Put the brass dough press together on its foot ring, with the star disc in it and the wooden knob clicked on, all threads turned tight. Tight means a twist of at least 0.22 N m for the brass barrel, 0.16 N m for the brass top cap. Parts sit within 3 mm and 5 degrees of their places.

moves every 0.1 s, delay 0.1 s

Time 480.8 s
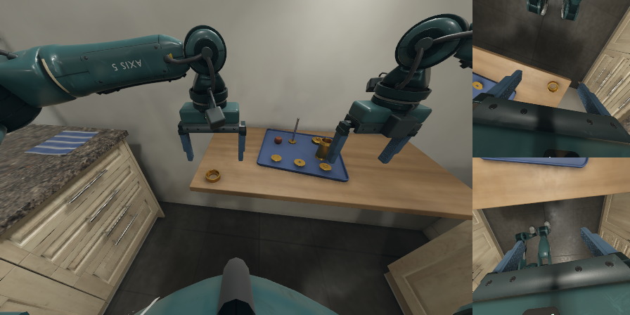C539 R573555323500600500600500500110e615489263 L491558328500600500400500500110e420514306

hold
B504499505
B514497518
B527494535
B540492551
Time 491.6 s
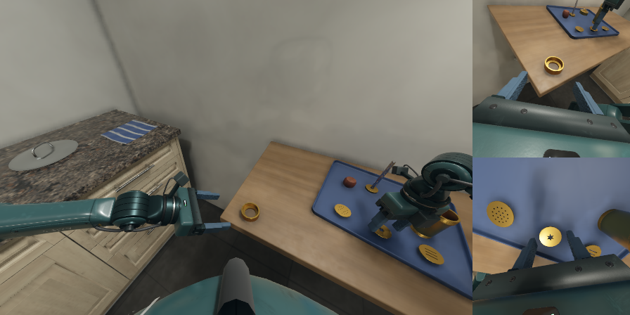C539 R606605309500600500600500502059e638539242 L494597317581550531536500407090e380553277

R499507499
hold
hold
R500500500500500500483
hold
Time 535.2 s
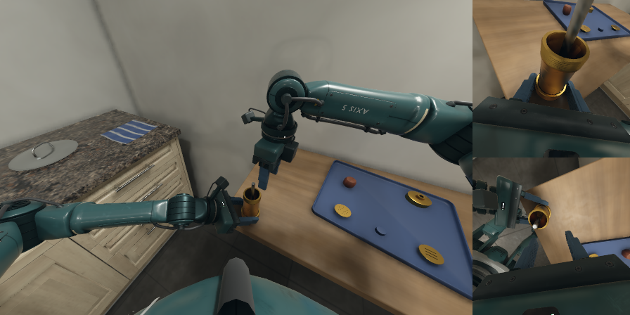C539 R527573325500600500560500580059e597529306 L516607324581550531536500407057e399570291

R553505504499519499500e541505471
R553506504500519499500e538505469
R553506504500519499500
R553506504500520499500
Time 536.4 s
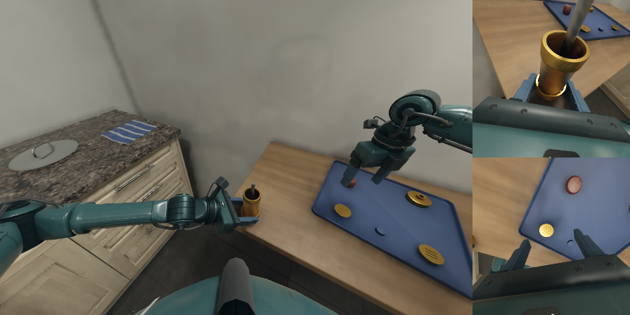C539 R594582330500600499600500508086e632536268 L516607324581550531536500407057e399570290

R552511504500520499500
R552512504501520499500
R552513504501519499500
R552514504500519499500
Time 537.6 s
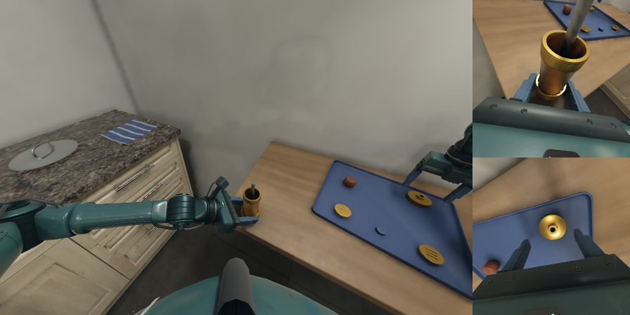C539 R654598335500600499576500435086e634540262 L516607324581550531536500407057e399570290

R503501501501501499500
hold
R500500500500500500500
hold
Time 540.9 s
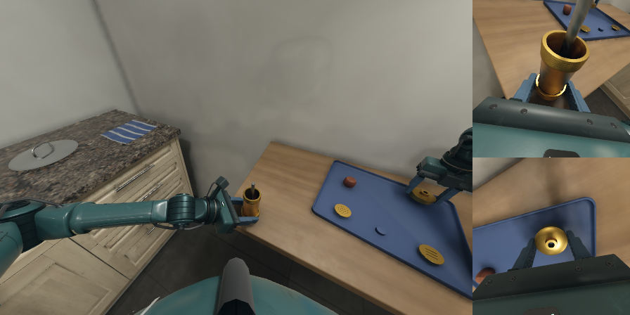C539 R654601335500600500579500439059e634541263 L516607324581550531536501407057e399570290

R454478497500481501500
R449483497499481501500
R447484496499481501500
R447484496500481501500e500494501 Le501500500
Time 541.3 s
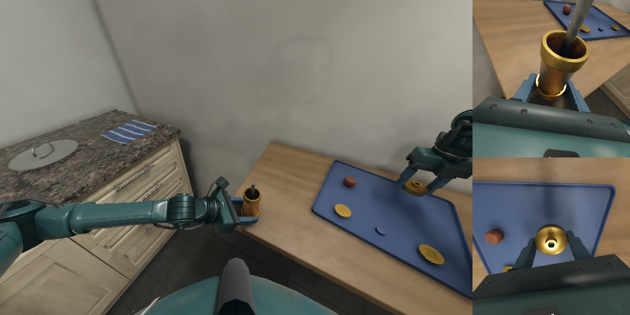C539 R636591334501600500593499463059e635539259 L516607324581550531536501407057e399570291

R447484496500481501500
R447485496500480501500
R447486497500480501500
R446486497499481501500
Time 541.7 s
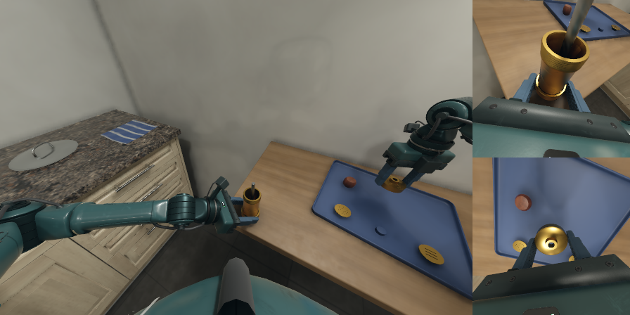C539 R614584332501600500600499491059e635537260 L516607324581550531536501407057e399570290

R446487496499481500500
R447487496500481500500
R447488496500481501500e489493524
R447488496500481501500e487492526
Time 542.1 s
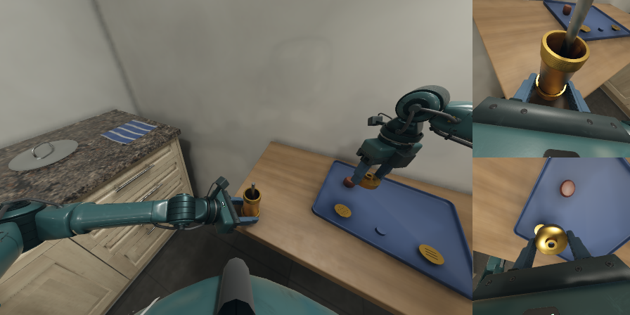C539 R592579330501600500598499519059e632536268 L516607324581550531536501407057e399570290

R446489496500481501500e484490528
R446490496500481501500
R446491496499480501500
R446492496499480501500
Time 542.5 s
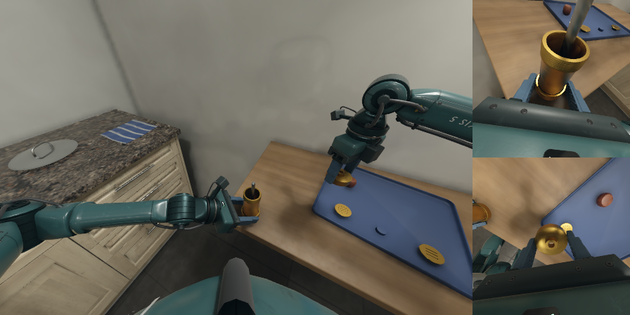C539 R570574329501600500589499545059e625531280 L516606324581550531536501407057e399570291

R446493495500481501500
R447494495500481501500
R446494495500481500500
R446495496500481500500e461491530
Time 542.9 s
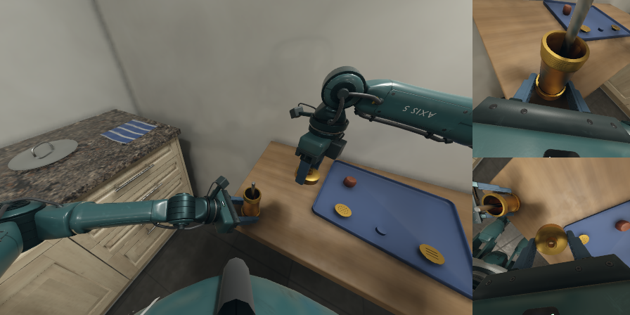C539 R547571327500600499573500569059e613529294 L516606324581550531536501407057e399570291

R446494496500481501500
R449495496500482501500
R453497496500483501500
R467502497501486501500
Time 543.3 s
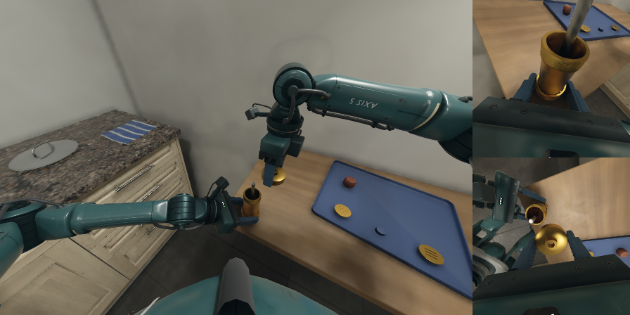C539 R525570325501600499551500586059e596527306 L516607324581550531536501407057e399570290

R481507498501490501500
R492506499500495501500
R497502500500498500500
R500500500
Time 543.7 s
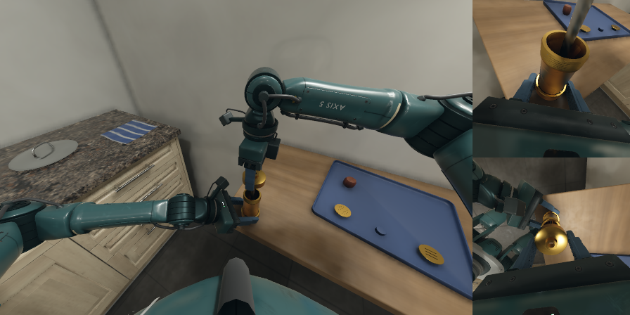C539 R515572324500600500537500593059e588528310 L516607324581550531536501407057e399570290

hold
hold
hold
R500504499
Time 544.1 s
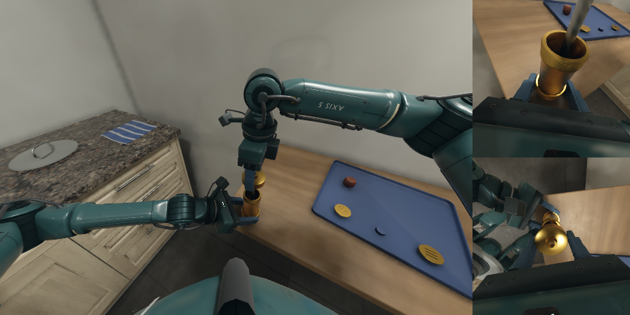C539 R515572324500600500537500593059e588528310 L516607324581550531536501407057e399570290

R501509498
R501512498
R500511499
R500509499
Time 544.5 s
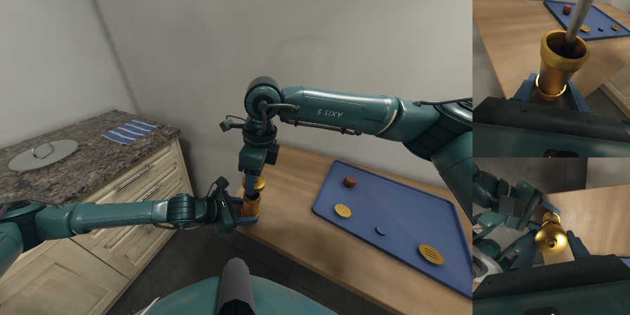C539 R515576323500600500537500593059e588529310 L516607324581550531536501407057e399570290

R500507499
R500504500
R500501500
hold
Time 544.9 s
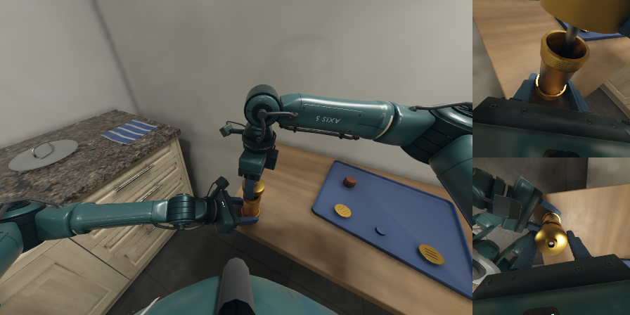C539 R515578323500600500537500593059e588531310 L516607324581550531536501407057e399570290

hold
R500505500500498500500
R500511500500497500500
R500515499500496500500
R500514500500497500500
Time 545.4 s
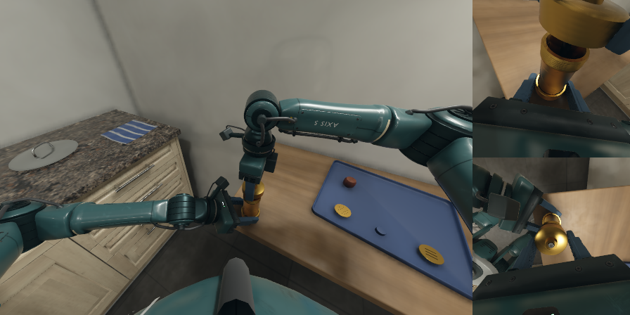C539 R515581323500600500534500594059e589532310 L516607324581550531536501407057e399570290

R500511500
R500508500
R500507500
R500506499
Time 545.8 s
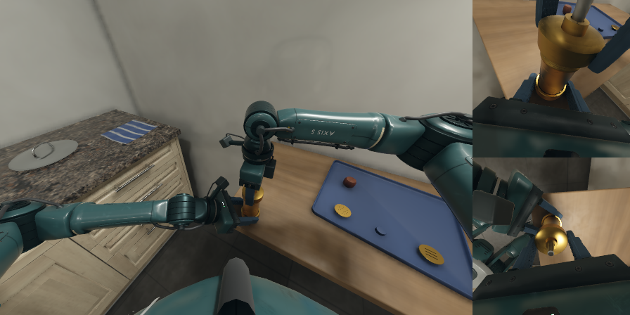C539 R515586323501600500532500595059e589535310 L516607324581550531536501407057e399570290

R500503499
R500502499
hold
hold
R500503499
R500504499
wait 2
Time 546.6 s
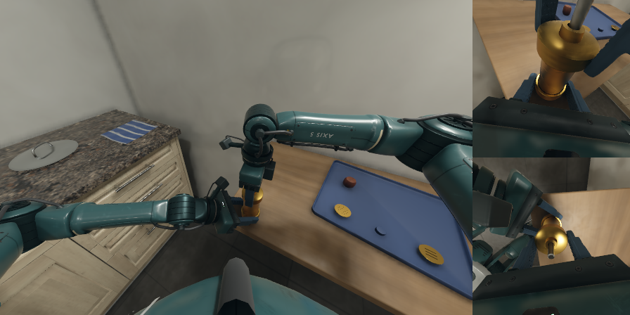C539 R515587324501600501532499595059e589536310 L516607324581550531536501407057e399570290

R501504499499514500505e502498499
R501504499499530500500
R500504499498544500500
R500504499498553500500
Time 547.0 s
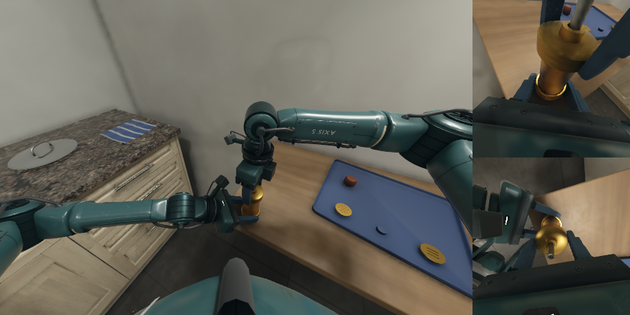C539 R515586324500600500557499582060e589533310 L516606324581550531536501407057e399569291

R500504499499557499500
R500504499499558499500
R500504499499558499500
R500504499499558500500
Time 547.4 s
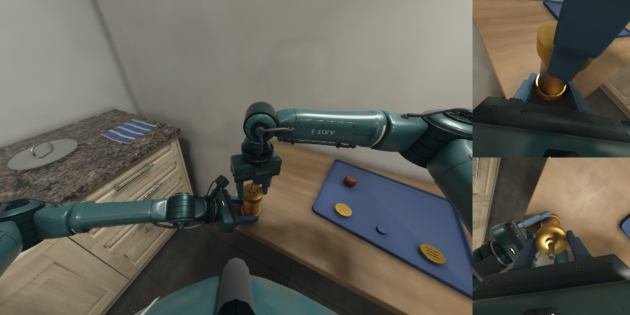C539 R515586324500600500599500515060e589533310 L516606324581550531536501407057e399569291

R500504499499558500500e499495500
R499504499499558499500e500495500
R499503499499558499500
R499503499499558499500
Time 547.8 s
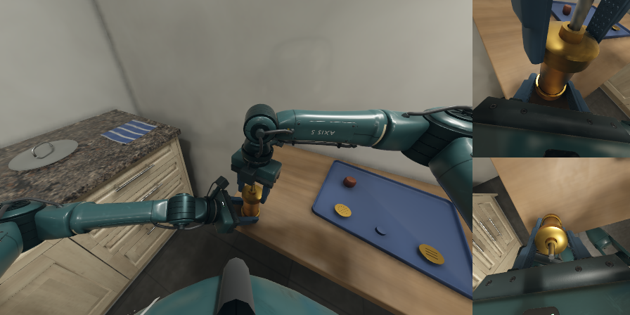C539 R515587324501600500577500437060e589532310 L516606324581550531536501407057e399569291

R499503499499558500500
R499503500499559500500
R500503500499559500500
R500503500499558499500
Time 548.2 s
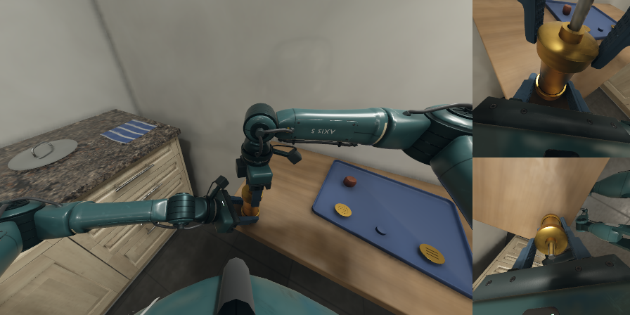C539 R515587324500600500504500400060e589531310 L516606324581550531536500407057e398569291

R500503500499558499500e500495500
R500503500499559499500
R500503500499559500500
R500503500499558500500
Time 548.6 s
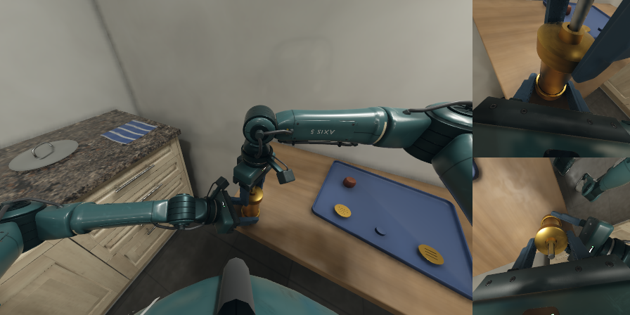C539 R515588324501600500429500430060e588530310 L516607324581550531536501407057e399570291

R500502500499558499500
R500502500499558499500e498495500
R500502500500558499500
R500502500500559499500
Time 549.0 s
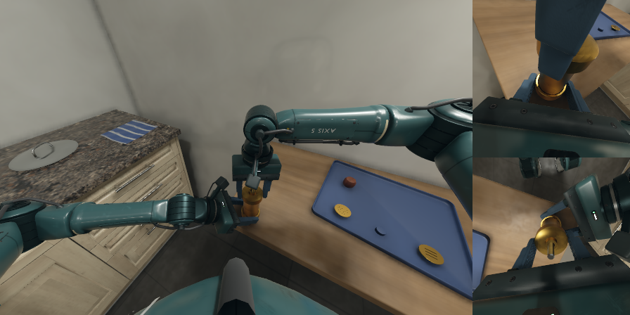C539 R515588324500600500400500505059e589529310 L516607324581550531536500407057e399570291

R501501500499559499500
R501501500499558499500
R501501500499558499500e499492499
R501500499499556499500
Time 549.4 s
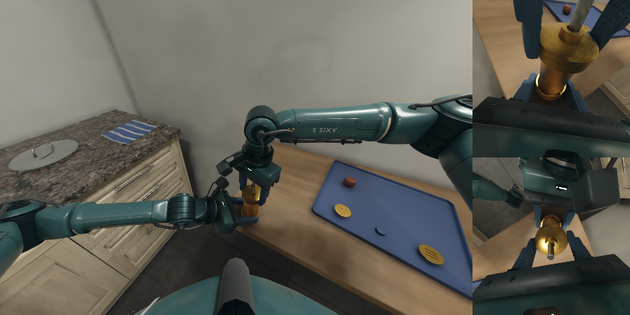C539 R515588324500600500438500578060e589527309 L516607324581550531536500407057e399570291

R500500499498549499500
R500500499498538499510
R500500499499522499508
hold
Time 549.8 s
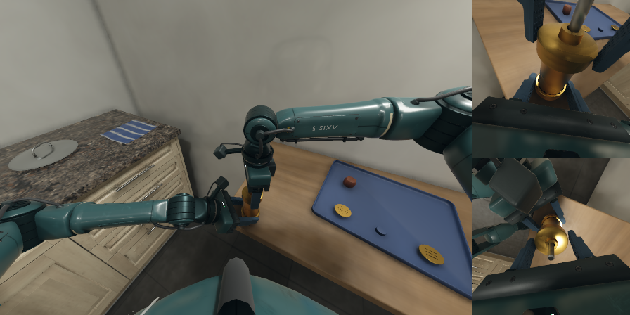C539 R515588323500600500497500600069e588524309 L516607324581550531536501407057e399570290

hold
R500500500499498501500
R500500500500487501500
R500500501500473500500
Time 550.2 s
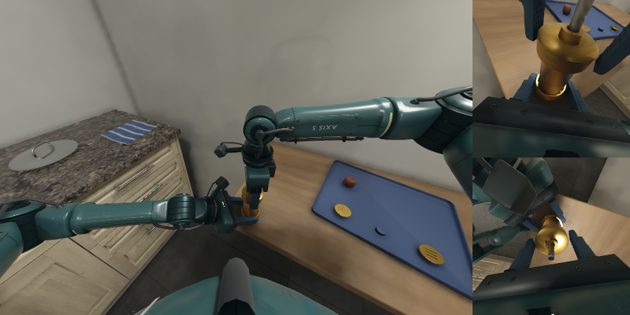C539 R515588323500600499497501600068e588524309 L516607324581550531536501407057e399570290

R500500500500458500500
R500500500500448501500
R500500500501444501500
R500500500501443501500
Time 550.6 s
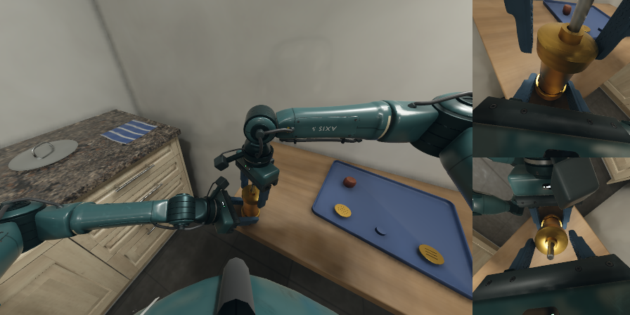C539 R515588323500600499438501579068e588526309 L516607324581550531536501407057e399570290

R499500500501442500500e498502501
R499500501501442500500
R499500500501442501500
R500500500500443501500
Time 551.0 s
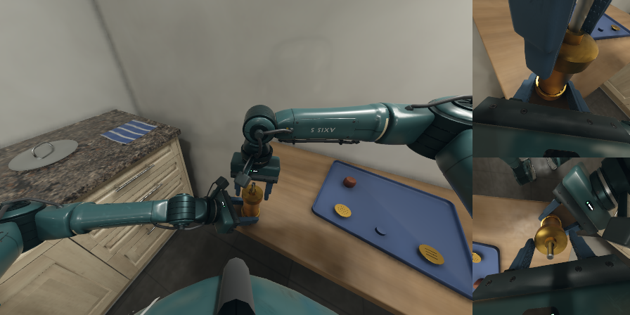C539 R515588324501600500400501507068e588528310 L516607324581550531536500407057e399570290

R500500500500443500500
R500500500500442500500
R500501499501442501500
R500500500501442501500e500501500
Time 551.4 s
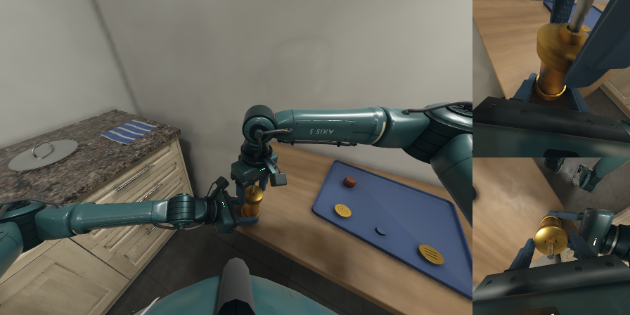C539 R515588324501600499428500431068e588530310 L516607324581550531536501407057e399570290

R500500500500443501500
R499500500500443501500
R500500499500442501500
R500500499501442500500
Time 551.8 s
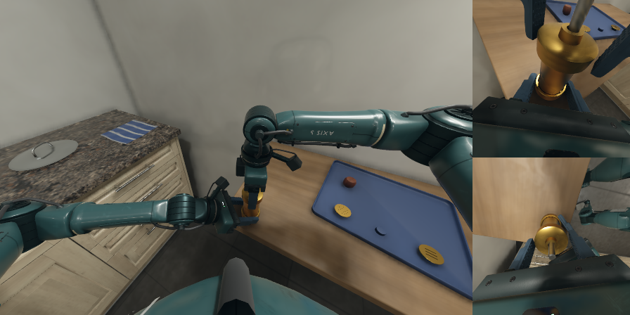C539 R515588324500600499503499400068e589532310 L516607324581550531536501407057e399570290

R500500499501442500500
R500500500500443501500
R500500500500443501500
R501500500500442501500e500501500
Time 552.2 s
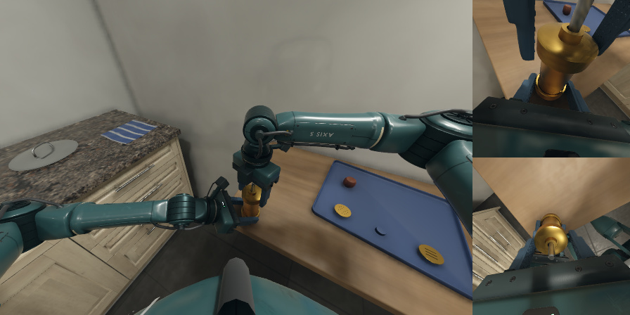C539 R515588323500600499576499435068e589534310 L516607324581550531536501407057e399570290

R500500499501442500500
R500500500501442500500
R500501500500442501500
R501500500500443501500
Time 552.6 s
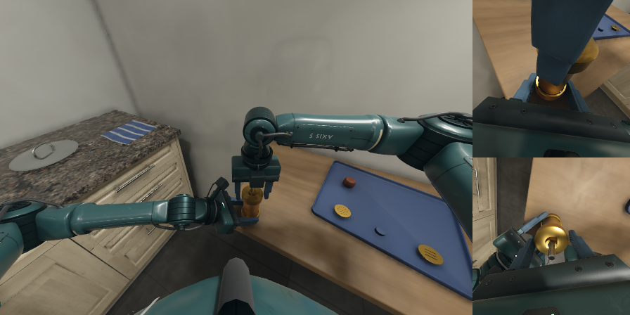C539 R515588323501600500599499514068e589535310 L516607324581550531536501407057e399570290

R501500500501443501500
R500500500501444500500
R500500500500452500500
R500500500500464500500
